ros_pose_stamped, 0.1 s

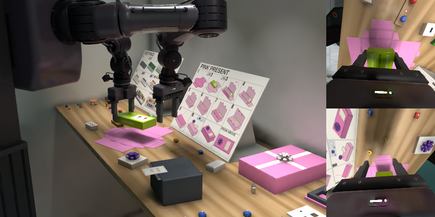R 407 -231 896, 1 7 -100, -99 11 0, 70. L 422 -8 858, -1 0 -100, 99 -13 -1, 74. Base. Camera -580 -913 1265, 79 56 -27, 57 -82 -2
right_pose: {position: {x: 0.4065, y: -0.2313, z: 0.8960}, orientation: {x: -0.666, y: 0.745, z: 0.021, w: 0.027}}
right_gripper: {position: 0.0700}
left_pose: {position: {x: 0.4221, y: -0.0081, z: 0.8583}, orientation: {x: -0.752, y: -0.659, z: 0.002, w: 0.003}}
left_gripper: {position: 0.0738}
base: {forward: 0.0000, left: 0.0000, turn_left: 0.000}

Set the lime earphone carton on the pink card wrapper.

right_pose: {position: {x: 0.4061, y: -0.2319, z: 0.8952}, orientation: {x: -0.666, y: 0.745, z: 0.022, w: 0.027}}
right_gripper: {position: 0.0300}
left_pose: {position: {x: 0.4232, y: 0.0025, z: 0.8517}, orientation: {x: -0.755, y: -0.656, z: 0.002, w: -0.001}}
left_gripper: {position: 0.0715}
base: {forward: -0.0001, left: 0.0000, turn_left: 0.000}
